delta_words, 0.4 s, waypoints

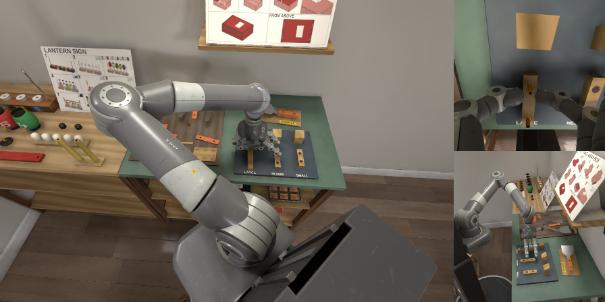R 102 723 506, 4 100 0, 100 -4 -7, 15, tips 0 -20 158, 30 120 161, 0 18 160, -30 122 160. Base. Head -40 56. Camera 771, 0 83 56, 100 0 0

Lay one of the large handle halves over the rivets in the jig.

R up 13 ccw 1 open 9t500495500i500505495m500504500r500504496 B500500500
